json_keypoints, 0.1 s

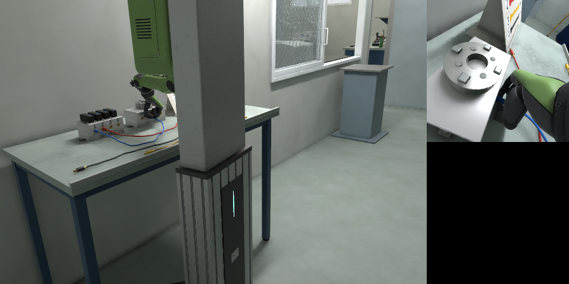R 562 -431 891, 18 26 -95, -21 -93 -29, 1, tips 14 35 105, 19 58 107, 7 45 63, -11 43 56. Base. Camera -659 826 1343, 53 -79 -32, -84 -54 -4
{"arm": {"points": [539.6, -461.9, 1004.9, 563.6, -421.5, 894.0, 559.4, -441.0, 887.9], "thumb": [13.9, 35.2, 104.8], "index": [18.6, 57.5, 107.1], "middle": [6.5, 44.7, 63.0], "ring": [-10.7, 42.6, 55.6]}, "base": [0.0, 0.0, 0.000]}

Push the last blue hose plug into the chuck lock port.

{"arm": {"points": [541.4, -462.8, 1003.4, 565.2, -422.6, 892.5, 561.1, -441.2, 886.6], "thumb": [14.3, 33.7, 104.8], "index": [18.6, 57.6, 107.3], "middle": [6.6, 44.8, 63.0], "ring": [-10.7, 42.6, 55.5]}, "base": [0.1, 0.0, 0.000]}
